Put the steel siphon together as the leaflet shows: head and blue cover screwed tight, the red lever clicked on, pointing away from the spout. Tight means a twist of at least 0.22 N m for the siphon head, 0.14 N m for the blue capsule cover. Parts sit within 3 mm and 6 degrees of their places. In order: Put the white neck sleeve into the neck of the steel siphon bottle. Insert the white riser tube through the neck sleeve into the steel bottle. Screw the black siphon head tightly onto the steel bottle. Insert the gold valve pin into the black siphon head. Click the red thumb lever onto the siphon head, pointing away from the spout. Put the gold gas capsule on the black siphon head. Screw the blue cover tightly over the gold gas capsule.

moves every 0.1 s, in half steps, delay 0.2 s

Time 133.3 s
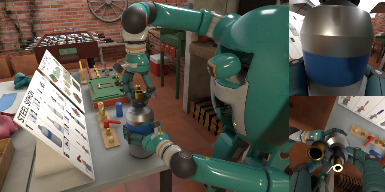C526 R492566393501600500429500571042t500470645i512529646m488530646e500507467 L488601399445501583583500555073t500546645i512455646m488455646e594602336

R498500502500508500500
R500500500500498500500 L500498500500500500500
hold
hold
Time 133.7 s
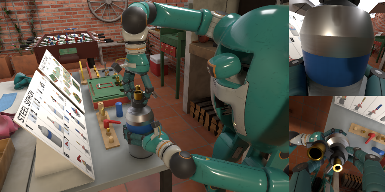C526 R492566393501600500434501575042t500470645i512529646m488530646e500507467 L488601399445501584584500555073t500546645i512455646m488455646e594602336

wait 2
Rt500517496i500487497m500487497
Rt500503500i500498500m500498500
Rt500499500i500501500m500501500
Rt500498500i500503500m500503500
Rt500497500i500504500m500503500
Rt500496500i500505500m500505500
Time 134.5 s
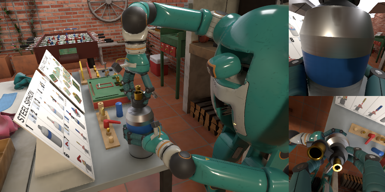C526 R492566393500600500432500574046t500468645i512531647m488531646e500507467 L489601399445501584584500555073t500546645i512455646m488455646e594602336

Rt500496500
hold
hold
hold
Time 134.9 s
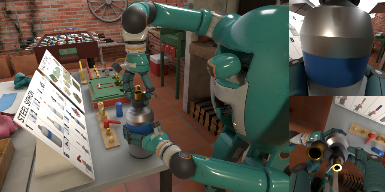C526 R492566393501600500433500574055t500463645i512535646m488536646e500507468 L488601399445501584584500555073t500546645i512455646m488455646e594602336

R500494500
R500480500
R500460500
R502434500
R494416506500496500500t500502500i500499500m500499500
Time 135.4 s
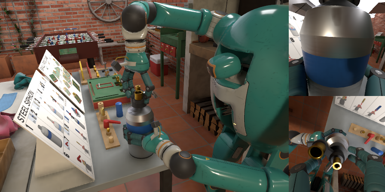C526 R492563393500600500433500574056t500463645i512536646m488536646e500505467 L488601399445501584584500555073t500546645i512455646m488455646e594602336

R476418517500486500500t500505500i500496500m500496500
R457442533502476500500t500501500i500499500m500499500
R441480546502464500500t500508499i500494499m500494499
R435516550502456500500t500501500i500498500m500498500
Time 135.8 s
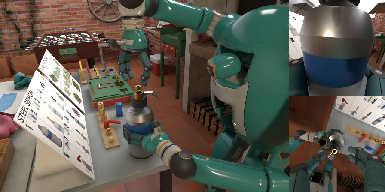C526 R489546395500600500427501569052t500465645i512534647m488534646e502499469 L489600399445501584584500555073t500546645i512455646m488455646e594602336

R441546544502454500500t500504500i500497500m500497500
R449562537502454500500t500510498i500491499m500491499e491532526
R457576533500454500500t500504500i500496500m500496500
R461584531500454500500t500504501i500496501m500496501
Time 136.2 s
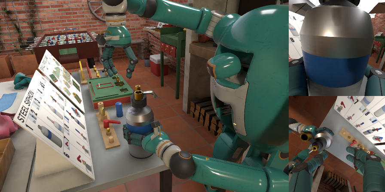C526 R476551405501600500409500542045t500469645i512531646m488531646e500505475 L488601399445501584584500555073t500546645i512455646m488455646e594602336

R463590531500454500500t500498501i500501501m500501501
R465590529500454500500t500506499i500495499m500495499
R465592527500452502500t500504500i500495500m500495500
R467592525500454502500i500495500
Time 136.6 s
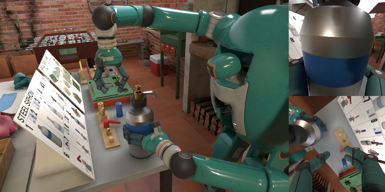C526 R467570412501600500400501509036t500474645i512527647m488527647e498516480 L488601399445501584584500555073t500546645i512455646m488455646e594602336

R471594523502460500500t500503501i500496501m500496501e498544504
R477592521502468500500t500503500i500496500m500495500e500542500
R484586514500480500500t500506499i500495499m500495499e502542498
R492568506498488500500t500501500i500498500m500498500
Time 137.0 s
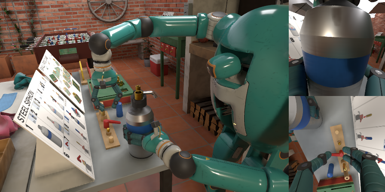C526 R460590417500600501403501477025t500479645i512521647m488521647e497526481 L488601399445501584584500555073t500546645i512455646m488455646e594602336

R498548502t500504499i500496499m500497499
R500528502t500499500i500500501m500500501
R500512500
Rt500498501
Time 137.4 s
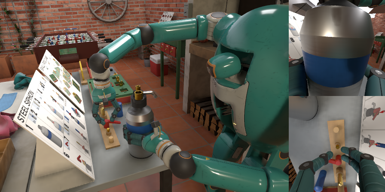C526 R458604418501600500405501469017t500483645i512517646m488518646e498532480 L488601399445501584584500555073t500546645i512455646m488455646e594602336

hold
R502500500
Ri500500499m500500499
hold
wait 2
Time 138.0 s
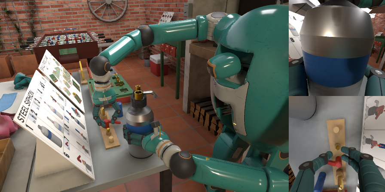C526 R458605418500600500405500470020t500481646i512518646m488518646e498532480 L488601399445501584584500555073t500546645i512455646m488455646e594602336

R500508496t500502499i500499500m500499500
R502516494t500505498i500497499m500497499
R502526494502500502500t500501500i500501500m500501500
R500530498t500503500i500498500m500498500
R500526498t500501501
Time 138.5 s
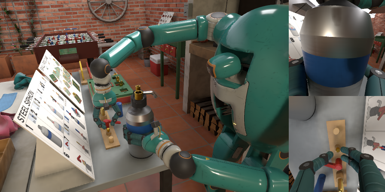C526 R458608417500600500405500470016t500484644i512517646m488517646e498534479 L488601399445501584584500555073t500546645i512455646m488455646e594602336

R502518500t500501500i500499500m500499500
R502510500t500504498i500497499m500497499
Rt500504500i500496500m500496500
Rt500503501i500497501m500497501
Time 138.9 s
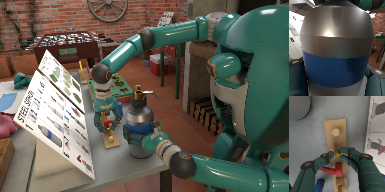C526 R458612417500600501405500470013t500485645i512515646m488516646e498537478 L488601399445501584584500555073t500546645i512455646m488455646e594602336

Rt500502501i500497501m500497501
Rt500504501i500496501m500496501
Rt500505500i500495500m500495500
Rt500499500i500495500m500499500
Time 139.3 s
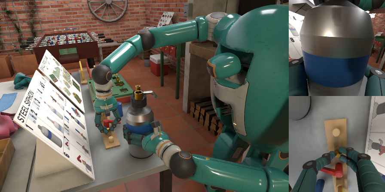C526 R458612417500600501405500470006t500489645i512512647m488512647e498537478 L488601399445501584584500555073t500546645i512455646m488455646e594602336

Rt500499499i500494499
Rt500504498i500498499m500496498
Rt500508497m500494498
Rt500507498m500495498
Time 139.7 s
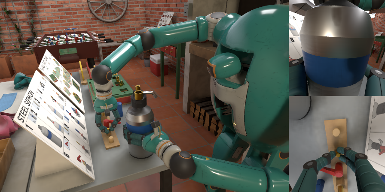C526 R458612417500600501405500470003t500489645i512507647m488511647e498537478 L488601399445501584584500555073t500546645i512455646m488455646e594602336

R500496500
R500484500t500504499i500499499m500494498
R500466500500498500500
R504440496500492500500
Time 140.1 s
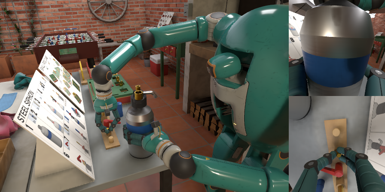C526 R458611417500600501405500470001t500491645i512508646m488512647e498536478 L488601399445501584584500555073t500546645i512455646m488455646e594602336

R510418492500484500500
R518404486500470498500t500505498e496444508
R526404481500456498500e498444502
R529404479500450498500e500448500
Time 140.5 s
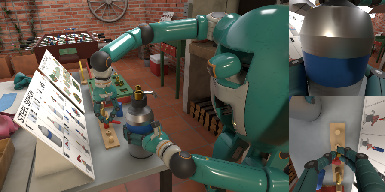C526 R460595416499600500409500458001t500491645i512508646m488511647e497527480 L488601399445501584584500555073t500546645i512455646m488455646e594602336

R531404479500450498500i500498500m500493498
R529406479502450500500t500505498
R529404477502450500500m500493497
R531404477502450498500i500498499m500493497
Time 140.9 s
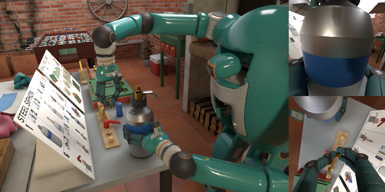C526 R467574411499600500432500427001t500491645i512508646m488511647e498516479 L488601399445501584584500555073t500546645i512455646m488455646e594602336

R531406477500448498500i500497499m500494498
R535410475500446498500e511452478
R543414469502444500500
R555428459502444500500
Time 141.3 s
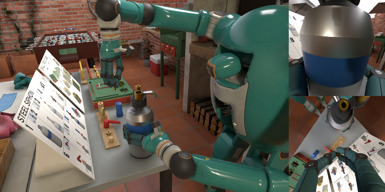C526 R474553406500600500466500406000t500491645i512507646m488511647e499507476 L488601399445501584584500555073t500546645i512455646m488455646e594602336

R567454452500444498500
R567480454500452498500
R559502460500462500500
R537518475500478500500
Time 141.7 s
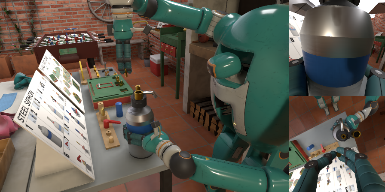C526 R487542397500600500506500400000t500491645i512507646m488511647e501501468 L488601399445501584584500555073t500546645i512455646m488455646e594602336

R516522490500490500500
R504516498
R500506500
hold
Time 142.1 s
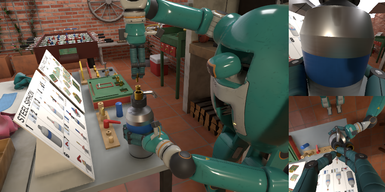C526 R492546394499600500517500401000t500491645i512507646m488511647e501503466 L488601399445501584584500555073t500546645i512455646m488455646e594602336

hold
R500500500
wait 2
R500506504492500496500
R502514508486500494500
R502518508488500496500
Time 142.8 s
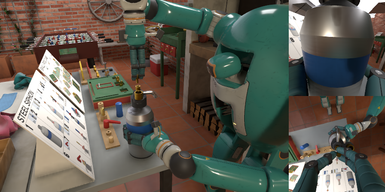C526 R492547394500600498517498401000t500491645i512507646m488511647e501504468 L489600399445501584584500555073t500546645i512455646m488455646e594602336

R500518504494500498500
R500518500
R500516500
R502514500e498500504
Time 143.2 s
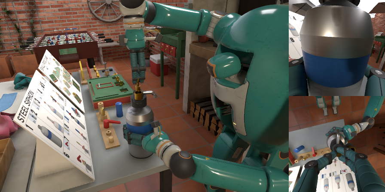C526 R492551395502600492516492402000t500491645i512507646m488511647e499508472 L488601399445501584584500555073t500546645i512455646m488455646e594602336

R502512500
R500508500
hold
hold
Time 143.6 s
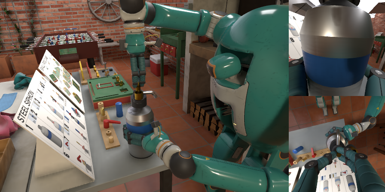C526 R492553395502600492516492402000t500491645i512507646m488510647e499508472 L488601399445501584584500555073t500546645i512455646m488455646e594602336

hold
Rt500504498i500498499m500495498
Rt500500499i500502500m500499499
Rt500495500i500506500m500503499
Rt500494500i500507500m500504499
Rt500494501i500507501m500504500
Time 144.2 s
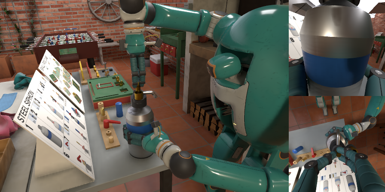C526 R492553395502600492516492402002t500490645i512508646m488511647e499508472 L488601399445501584584500555073t500546645i512455646m488455646e594602336

Ri500505501
R502490500t500499500i500502500
R502474500
R490454508500512500500t500499500
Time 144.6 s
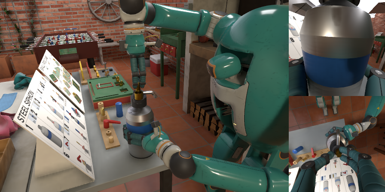C526 R493553395503600493516492402013t500484646i512515647m488515646e499508472 L488601399445501584584500555073t500546645i512455646m488455646e594602336

R475440523504532500500
R457452539506558500500t500497500i500502500m500502500
R439488554508582500500t500498500
R434524560508598500500t500497500i500504500m500504500e501498532
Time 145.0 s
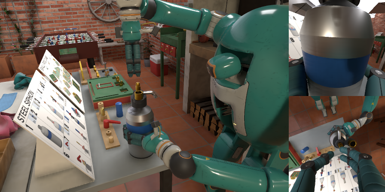C526 R487542399501600494493495400014t500483646i512515646m488515646e500502474 L488600399445501584584500555073t500546645i512455646m488455646e594602336

R438550558506604500500m500503500e497508534
R445564551502604500500t500497500i500504500m500504500e495522534
R451580547500602500500e493534534
R453582545500604502500t500496500i500503500m500503500e495532532
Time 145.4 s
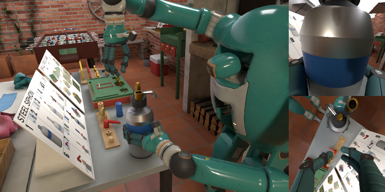C526 R474552411500600499426500433021t500480646i512519646m488519646e500505481 L488601399445501584584500555073t500546645i512455646m488455646e594602336

R455588543500604500500e495538526
R455586541498602500500t500496500i500503500m500503500e497538524
R455586541498602502500e497538520
R457592541500598502500t500497500i500503500m500503500e496542514
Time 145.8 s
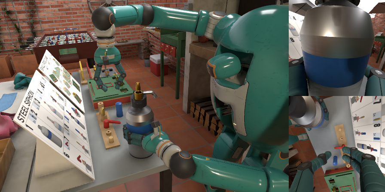C526 R463570421500600499400500504028t500477646i512522646m488522647e499512487 L488601399445501584584500555073t500546645i512455646m488455646e594602336

R461592537500588500500e496544508
R469590529500572500500i500502500m500502500e498544502
R480586519500546502500e498542498
R490570510500526502500m500501500
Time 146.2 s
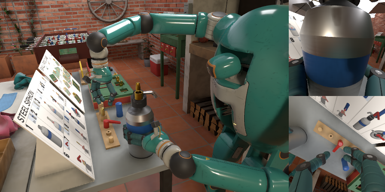C526 R455590429501600500424501565033t500474646i512525647m488525647e498522489 L488601399445501584584500555073t500546645i512455646m488455646e594602336

R498548506
R500524502
R500510498
R500504498500500500500
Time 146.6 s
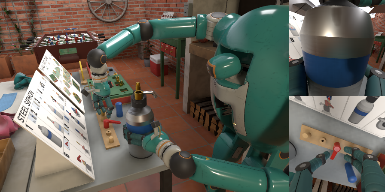C526 R453602430500600500432500573034t500474646i512525647m488525647e498528488 L488601399445501584584500555073t500546645i512455646m488455646e594602336

hold
hold
hold
R502510502498500504500t500501500i500499500m500499500
R504522502496500508500i500499500
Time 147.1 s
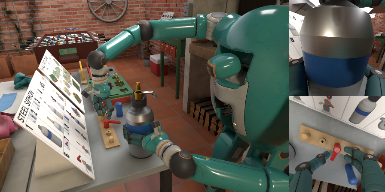C526 R453602430500600500432500573034t500474646i512525647m488525647e498528488 L488601399445501584584500555073t500546645i512455646m488455646e594602336

R502532502496500508500t500505498i500497499m500497499
R502536500496500506500t500503500i500497500m500497500
R500532500t500504499i500497499m500497499
R500522498t500501501i500498501m500498501
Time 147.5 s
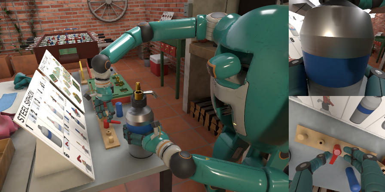C526 R454608430495600498432498573029t500477645i512523646m488523646e498531491 L488601399445501584584500555073t500546645i512455646m488455646e594602336

R500510500t500509500i500490500m500490500
Rt500502500i500499500m500499500
Rt500509497i500494498m500494498
Rt500499500i500495500m500499500
